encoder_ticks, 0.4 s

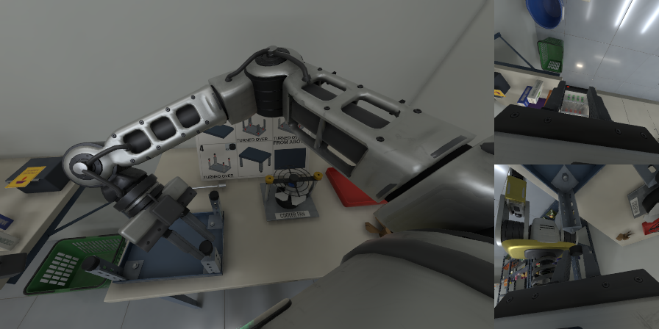R joints 95 -1 -105 91 -49 103 53, 244 -7 180, -56 -44 -71, 61 -79 0, 23. L joints 109 75 -114 139 70 -99 131, 322 341 174, 16 39 -91, -93 37 0, 42. Torso joints 484. Base. Head -26 46. Camera 113 -35 498, 63 -30 -72, -44 -90 0
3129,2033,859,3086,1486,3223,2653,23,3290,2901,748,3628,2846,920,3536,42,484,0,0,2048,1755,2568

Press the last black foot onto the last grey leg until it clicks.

3101,2029,835,3080,1455,3202,2640,13,3290,2901,748,3628,2846,920,3536,42,484,0,0,2048,1753,2567
